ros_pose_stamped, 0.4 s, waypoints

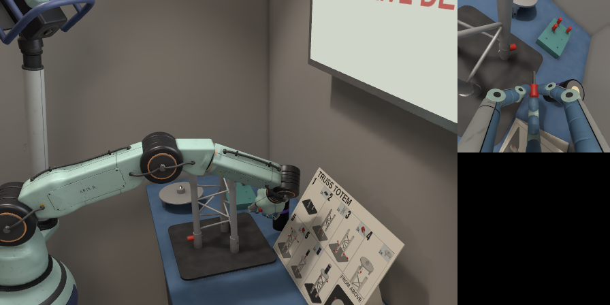R 534 391 119, -31 61 -73, 89 46 1, 12, tips 0 -14 146, 13 7 146, -12 6 146. Base. Camera 622 -834 858, -14 91 -40, 99 13 -4
pose: {position: {x: 0.5344, y: 0.3908, z: 0.1186}, orientation: {x: -0.481, y: -0.794, z: -0.195, w: 0.315}}
gripper: {position: 0.0119}
thumb: {thumb_x: 0.0000, thumb_y: -0.0139, thumb_z: 0.1460}
index: {index_x: 0.0128, index_y: 0.0074, index_z: 0.1460}
middle: {middle_x: -0.0116, middle_y: 0.0064, middle_z: 0.1458}
base: {forward: 0.0000, left: 0.0000, turn_left: 0.000}

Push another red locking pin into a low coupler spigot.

pose: {position: {x: 0.5236, y: 0.3000, z: 0.0691}, orientation: {x: -0.447, y: -0.784, z: -0.190, w: 0.387}}
gripper: {position: 0.0003}
thumb: {thumb_x: 0.0000, thumb_y: -0.0018, thumb_z: 0.1400}
index: {index_x: -0.0022, index_y: -0.0026, index_z: 0.1370}
middle: {middle_x: 0.0024, middle_y: -0.0016, middle_z: 0.1377}
base: {forward: 0.0000, left: 0.0001, turn_left: 0.000}
